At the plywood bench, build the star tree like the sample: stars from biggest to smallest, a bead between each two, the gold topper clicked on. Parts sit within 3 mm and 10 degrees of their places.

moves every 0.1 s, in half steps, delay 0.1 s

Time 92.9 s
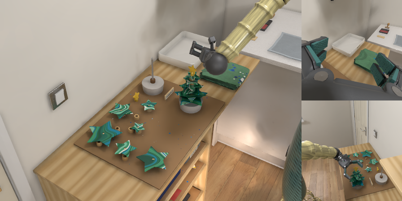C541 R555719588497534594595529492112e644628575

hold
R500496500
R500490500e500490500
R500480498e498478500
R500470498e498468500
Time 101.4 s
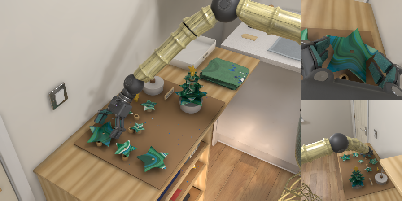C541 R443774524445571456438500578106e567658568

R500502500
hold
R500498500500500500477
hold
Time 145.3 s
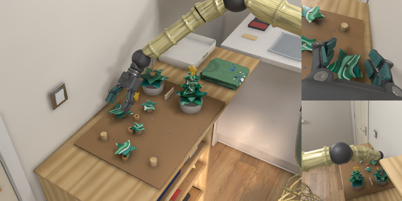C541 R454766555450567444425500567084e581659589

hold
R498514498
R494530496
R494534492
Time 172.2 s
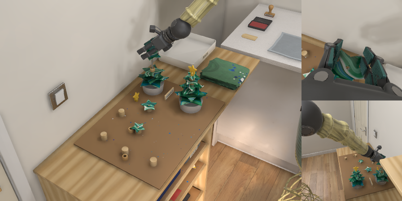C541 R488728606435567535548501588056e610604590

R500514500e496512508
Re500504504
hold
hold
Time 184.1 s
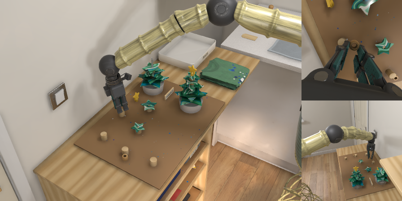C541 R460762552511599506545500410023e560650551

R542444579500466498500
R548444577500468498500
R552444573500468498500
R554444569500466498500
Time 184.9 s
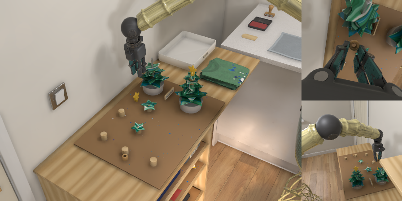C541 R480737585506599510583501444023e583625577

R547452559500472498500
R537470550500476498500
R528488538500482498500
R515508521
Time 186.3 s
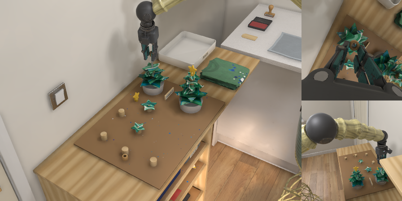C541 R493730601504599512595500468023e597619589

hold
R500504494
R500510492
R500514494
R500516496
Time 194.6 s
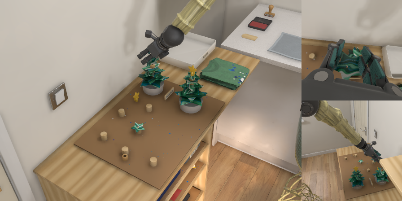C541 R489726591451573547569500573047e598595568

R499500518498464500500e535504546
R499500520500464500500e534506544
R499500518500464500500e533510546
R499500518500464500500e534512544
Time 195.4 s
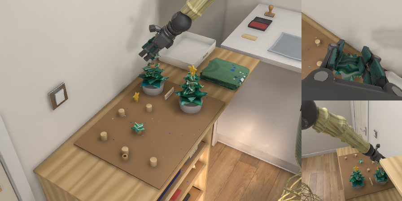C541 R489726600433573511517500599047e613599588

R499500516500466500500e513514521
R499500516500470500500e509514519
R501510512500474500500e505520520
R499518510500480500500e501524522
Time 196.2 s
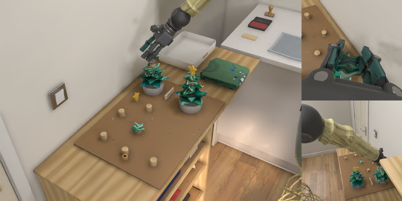C541 R489731604432573492489500599047e614607595

R500498498
hold
hold
hold
hold
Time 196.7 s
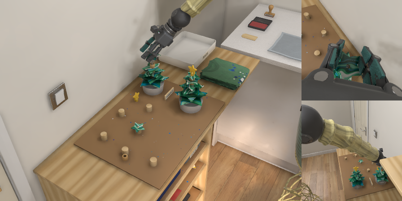C541 R488731604432573492489500599047e614607596

hold
R498500498
R498500498
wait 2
R500500498
R500506500
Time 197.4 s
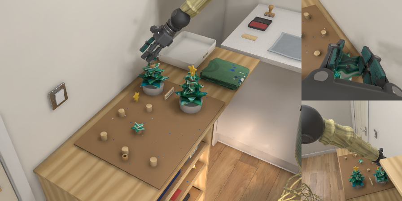C541 R488731604432573492489500599047e614607596

R498510500
R498512500
R500510500
R500510500
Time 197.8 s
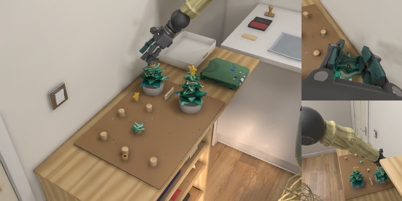C541 R488733604432573492489500599047e614609596

R500508500
R500510500
R500508500
hold
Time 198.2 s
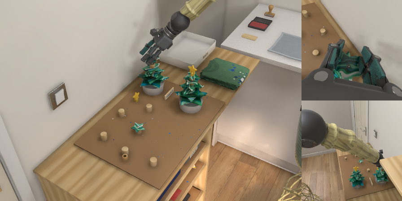C541 R488735604432573492489500599047e613611598

hold
hold
R500514498
R500530498
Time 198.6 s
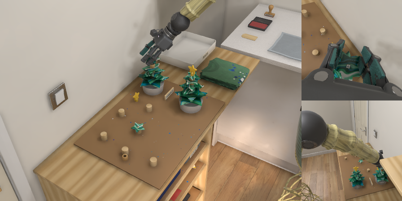C541 R488736604432573492489500599047e613611598

R500530500
R500520500500500502515
R500510498
hold
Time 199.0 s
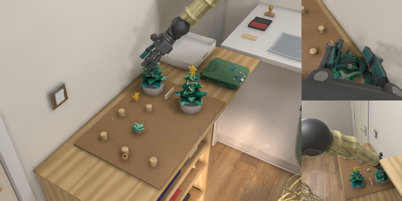C541 R488742604432573492489500599061e613616601

hold
hold
hold
R520482501
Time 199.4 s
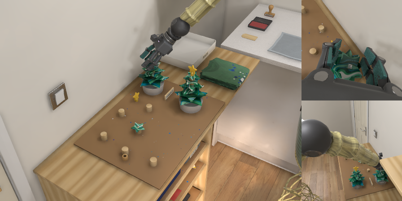C541 R488742604432573492489500599062e614617602

R538464504
R548446505
R546440503500500498470
R528446496500498498500
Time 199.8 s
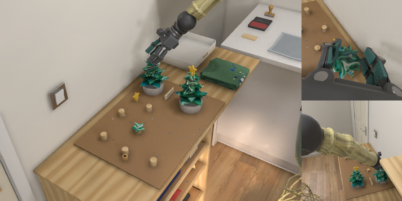C541 R496734605432573493489500599062e621611602

R507456482500494498500
R487468455500484496500
R476478426500474494500
R470484404500468494500
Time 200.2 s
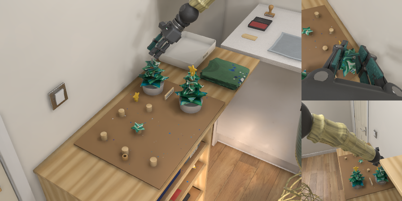C541 R497725598434574487480500598032e622600596

R468490394502466494500
R470496394502464494500
R470500394502462494500
R470502394502462494500
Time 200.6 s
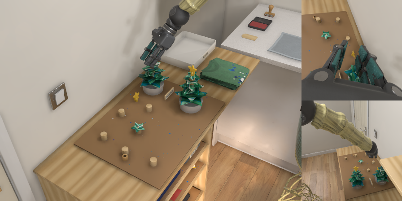C541 R490723576443577472455500590032e611596584

R468500394502464496500
R468500394502464496500
R470500394502464494500
R470500394504464496500
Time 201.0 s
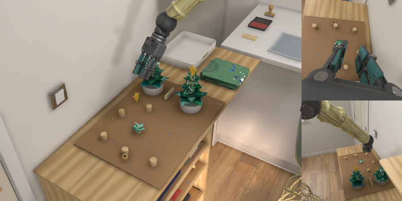C541 R483723553456580459432500574032e599597572

R468502394504464496500
R470508396504464496500
R470516398504464496500
R470526400504466498500
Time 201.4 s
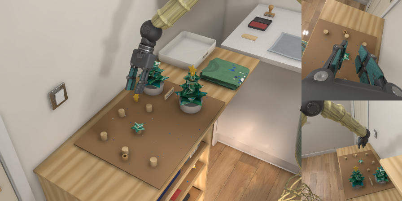C541 R476725530471583452415500552032e587600558

R472536402504466498500
R475550408504468498500
R477564417504472498500
R480576429504476500500e450570467
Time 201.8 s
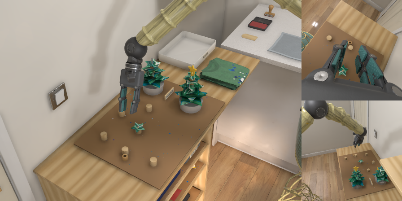C541 R470734509485585449404501529032e575609545

R482584437502478500500
R483588443502480500500e457584481
R485590447504482500500e463586490
R488584457502488502500e470580498
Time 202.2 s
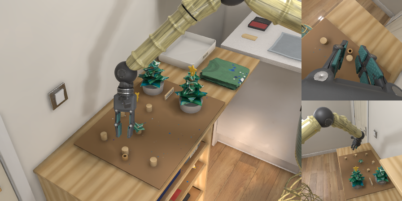C541 R466753496494586449401501513032e564626538

R492574469502492502500e478572505
R497556484e486554507
R500538492500498500500e492534504
R500518496e496516500
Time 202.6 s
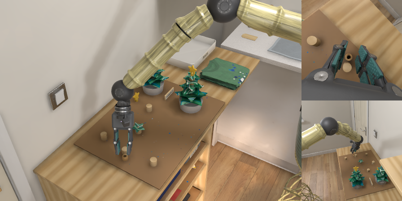C541 R464767490497587450400500507032e558642538

hold
hold
hold
hold
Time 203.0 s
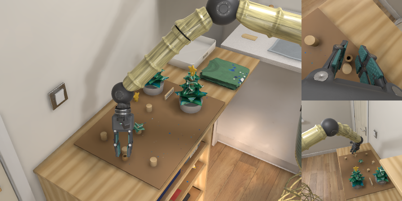C541 R464769490497587450400500507032e558644538

hold
R500516502
R502530504
R502534500
R500528500
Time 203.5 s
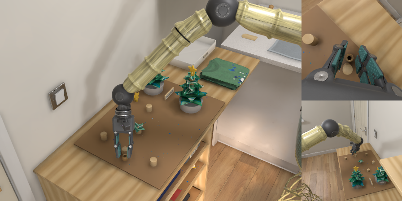C541 R465772490497587450400501507032e557647539

R500522498
R500516498
hold
hold
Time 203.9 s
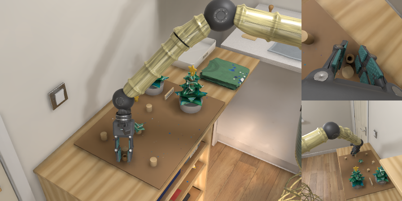C541 R464777490497587450400500507032e556651538

R500500500500500500487
hold
hold
hold
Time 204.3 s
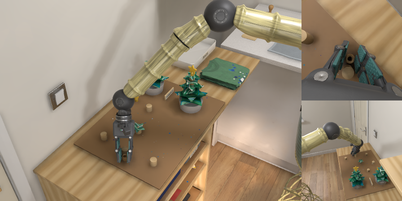C541 R464778490497587450400500507023e556651538

hold
R502500500500500500495
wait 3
R484494491e498512500
R471484484e496520500
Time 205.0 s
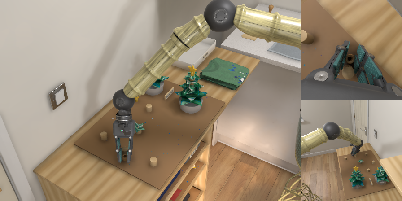C541 R464778490497587450400500507023e556651538

R469468486e500504496
R476452493500502502500
R493446516500508502500
R506446540500518500500
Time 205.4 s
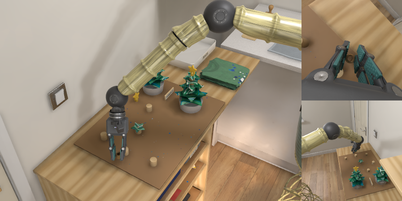C541 R458770487496587450400500508023e556652538

R518454569500528500500
R525462588500534500500
R526464596498536500500
R528464598500536500500
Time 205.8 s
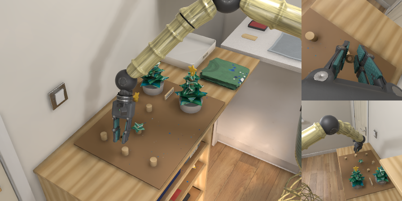C541 R462760503485587452405500530023e562637546

R528464598500536500500
R526464598500536498500
R526464598500536498500
R526464598500538500500e546448537
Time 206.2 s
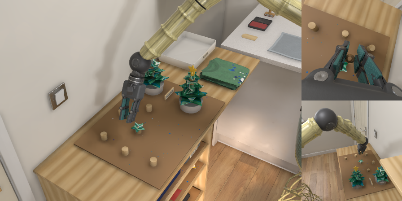C541 R469751527471586459418500558023e574621559

R528464596500538500500e546450533
R528464596502536498500e543452525
R526462598502536498500e541452518
R526464596500536500500
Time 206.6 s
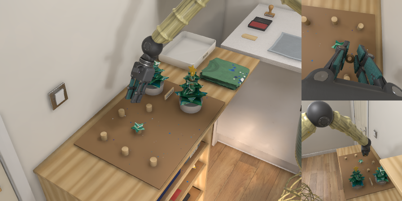C541 R475745546462586467435500576023e582613565

R528464596500536500500
R528464598500538500500
R526462598502538500500
R526464596502536498500
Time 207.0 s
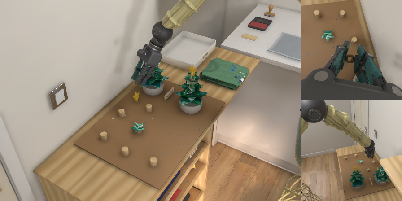C541 R481737568454586479459501591023e591603569

R526464596502536498500
R527464594500538500500
R527466592500536500500
R527468588502534500500
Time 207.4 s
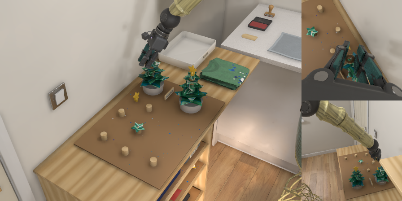C541 R487729589450586492486501599023e597596567

R522480573502528500500
R515494553502520500500
R508512531500512500500
R503522514500506498500
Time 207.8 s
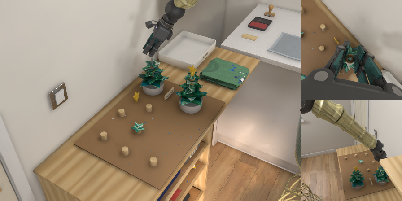C541 R492726603450586502505500600023e599592565

R500518504
hold
hold
hold
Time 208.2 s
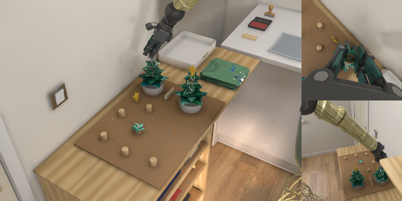C541 R492729604450587503507500600023e597594566

R502506500
R500514500
R500516500
R500516500
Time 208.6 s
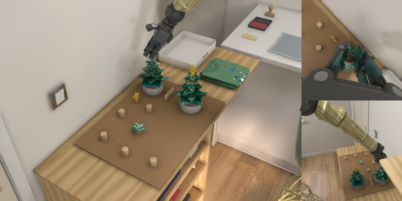C541 R492731605450587503507500600023e597595566

R500524498
R500532498
R500532500
R500524500500500500510
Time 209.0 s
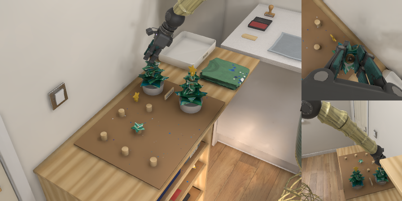C541 R492736605450587503507500600023e596598568

R500512498500500500509
R502502498
hold
R500500500
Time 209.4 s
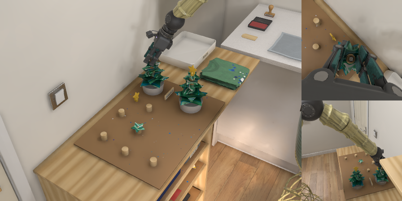C541 R492739605450587503507500600032e595600570

hold
hold
hold
hold
R516482499e520484507
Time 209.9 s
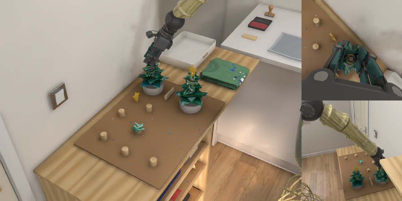C541 R492739605450587503507500600032e595600570

R532466496
R543460488500502502500
R540468474500504504524
R517486453500508506500
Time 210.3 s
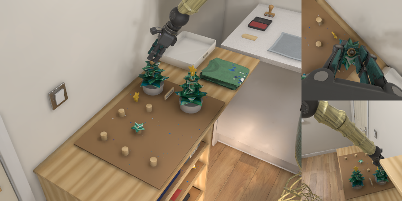C541 R498733604450586504507500600032e601594571

R492504431502510506500
R475516414502512508500
R469520406501514510500
R470522404501514512500
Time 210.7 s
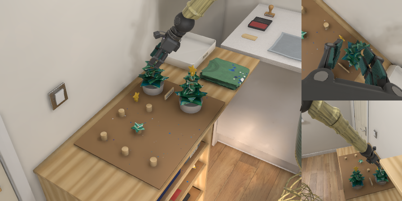C541 R498733590446584508515500599056e602590567

R469524406503514512500
R469528408501514512500e460522472
R467530406501514512500e454526467
R467532406503514512500e452532465
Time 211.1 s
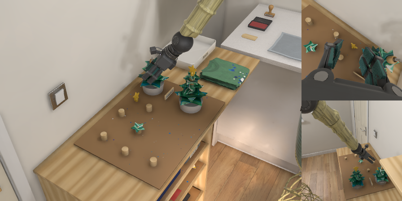C541 R491738570440578516526500597056e594594561

R469536406503514510500e448538461
R471542410503512510500e444544457
R471546414503512510500e443548453
R471550414503512510500e446562471
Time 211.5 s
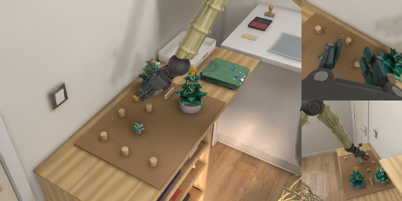C541 R484746549436573524536500593056e582602551

R473552420503512510500e451572487
R475556440504510508500e456576499
R478554461502506506500e467580522
R483544481e478564527
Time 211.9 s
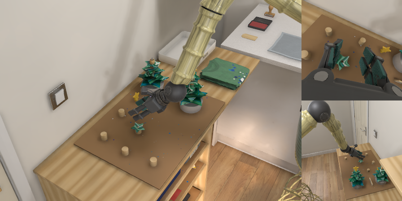C541 R478758533434568533544500590056e571617546

R488534497e485542513
R494516500e492520504
R500504500502500500500e498506502
Re502500504
